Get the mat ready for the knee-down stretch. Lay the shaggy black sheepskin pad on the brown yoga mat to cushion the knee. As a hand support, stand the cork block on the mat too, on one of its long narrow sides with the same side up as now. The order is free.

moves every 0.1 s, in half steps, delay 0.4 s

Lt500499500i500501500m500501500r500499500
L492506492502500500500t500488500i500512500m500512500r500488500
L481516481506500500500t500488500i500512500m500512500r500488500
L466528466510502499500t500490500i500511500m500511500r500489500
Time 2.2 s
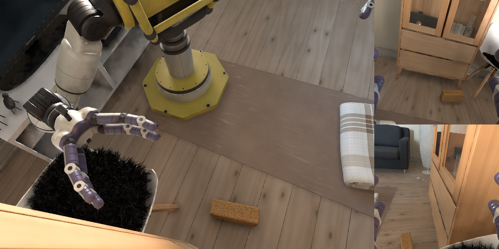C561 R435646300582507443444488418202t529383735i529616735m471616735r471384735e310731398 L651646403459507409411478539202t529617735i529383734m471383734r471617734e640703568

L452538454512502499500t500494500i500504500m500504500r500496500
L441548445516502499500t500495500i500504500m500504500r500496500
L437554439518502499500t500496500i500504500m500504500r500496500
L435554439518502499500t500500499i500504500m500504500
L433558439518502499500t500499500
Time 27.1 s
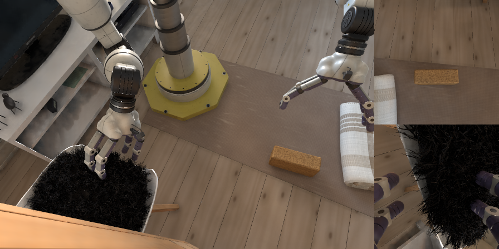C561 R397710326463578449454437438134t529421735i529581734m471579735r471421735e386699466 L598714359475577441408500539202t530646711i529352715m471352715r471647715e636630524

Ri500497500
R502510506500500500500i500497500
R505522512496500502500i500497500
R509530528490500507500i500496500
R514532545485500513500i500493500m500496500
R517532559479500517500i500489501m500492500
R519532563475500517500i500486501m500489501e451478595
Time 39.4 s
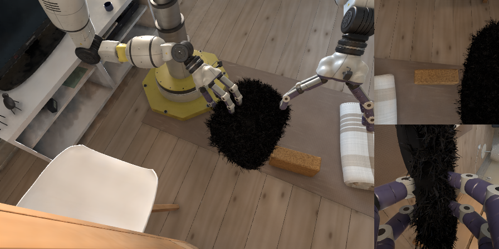C561 R518744400561557445545418464026t529473732i529524735m471526734r471475731e351695468 L598714359475577441408500539202t530646711i529352715m471352715r471647715e636630524

R546556572506470498500e516508431
R553560565506468498500
R561562551504468498500
R566566537502468498500
R567570523500468498500
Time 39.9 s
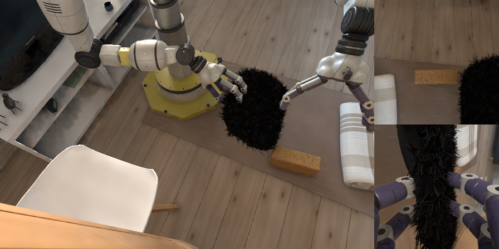C561 R529759423571560463553420472026t529473732i529524735m471526734r471475731e352696461 L598714359475577441408500539202t530646711i529352715m471352715r471647715e636630524

R561574511500472500500
R544574500500478500500
R520570495500486502500
R502570494500492502500
R496570496
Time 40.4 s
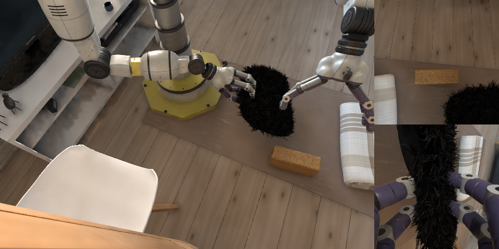C561 R546777437579559483558420487026t529473732i529524735m471526734r471475731e365699445 L598714359475577441408500538202t530646711i529352715m471352715r471647715e636630524

R490572499502498502500e524500503
R490572501502500504500e526500507
R490572499e529502517
R490570501500500506500e531502522
R492558500e529500519
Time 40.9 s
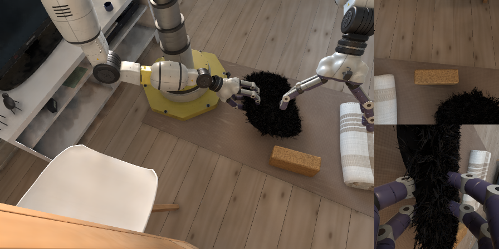C561 R552796437580560491559420494026t529472732i529524735m471526734r471475731e377699439 L598714359475577441408500538202t530646711i529352715m471352715r471647715e636630524

R496542500i500460481e527500511
R500526500
R502514502r500534486
hold
hold
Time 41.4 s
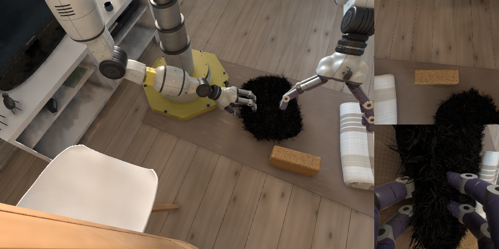C561 R550814437580560492559420494026t529471732i529523734m471525733r471474732e384699445 L598714359475577441408500538202t530646711i529352715m471352715r471647715e636630524

R500500500500500500500t500523491
hold
hold
hold
hold
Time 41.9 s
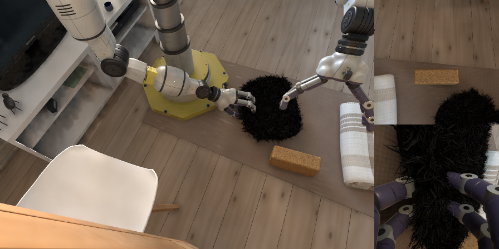C561 R549817437580560492559420494026t529471733i529523734m471525733r471474733e385699447 L598714359475577441408500538202t530646711i529352715m471352715r471647715e636630524

hold
R500500500500500500500
hold
hold
R502502500
